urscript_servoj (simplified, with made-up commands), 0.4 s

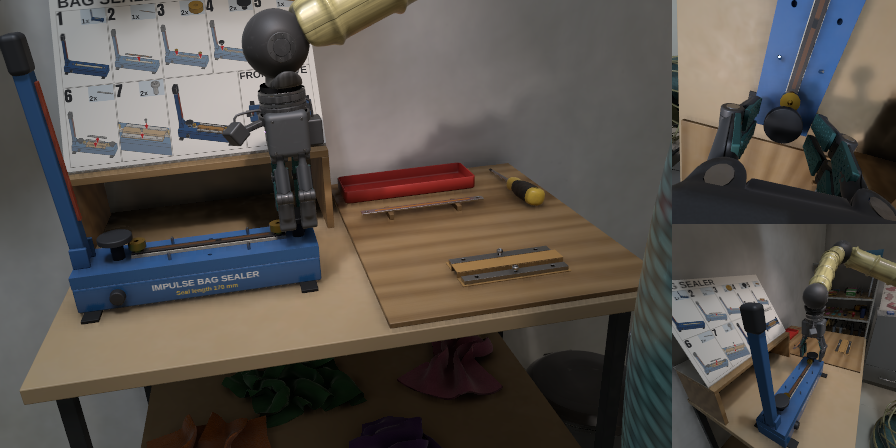R joints 121 35 55 106 -69 -69 6, 721 -125 102, 0 -1 -100, 80 -60 0, 66. Torso joints 533. Base. Camera 80 422 435, 66 -64 -40, -72 -69 -7
servoj([2.1180, 0.6050, 0.9532, 1.8500, -1.1987, -1.2129, 0.1052])
rq_move(104)
set_torso([0.533])
set_base([0.000, 0.000, 0.0000])

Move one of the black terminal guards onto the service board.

servoj([2.1119, 0.6049, 0.9501, 1.8534, -1.2072, -1.2042, 0.1096])
set_base([0.000, 0.000, 0.0002])
